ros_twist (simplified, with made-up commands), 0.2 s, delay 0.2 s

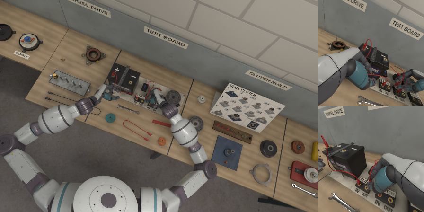R 764 -150 102, 4 58 -81, 100 -7 0, 0, tips 21 43 152, 25 69 155, 9 56 79. L 748 55 161, 12 -80 -58, -98 -18 4, 12, tips 22 -35 153, 23 -80 155, 9 -54 92. Base. Camera 224 -48 1585, 31 -12 -94, 7 -99 15

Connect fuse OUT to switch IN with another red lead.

right_twist: {linear: {x: 0.003, y: 0.046, z: -0.038}, angular: {x: 0.00, y: 0.00, z: 0.00}}
right_gripper: {position: 0.000}
right_thumb: {thumb_x: 0.007, thumb_y: 0.054, thumb_z: -0.026}
right_index: {index_x: 0.011, index_y: -0.053, index_z: -0.033}
right_middle: {middle_x: 0.000, middle_y: 0.000, middle_z: 0.000}
left_twist: {linear: {x: 0.000, y: 0.000, z: 0.000}, angular: {x: 0.00, y: 0.00, z: 0.00}}
left_gripper: {position: 0.012}
left_thumb: {thumb_x: 0.000, thumb_y: 0.000, thumb_z: 0.000}
left_index: {index_x: 0.000, index_y: 0.000, index_z: 0.000}
left_middle: {middle_x: 0.000, middle_y: 0.000, middle_z: 0.000}
cmd_vel: {linear: {x: 0.000, y: 0.000}, angular: {z: 0.00}}
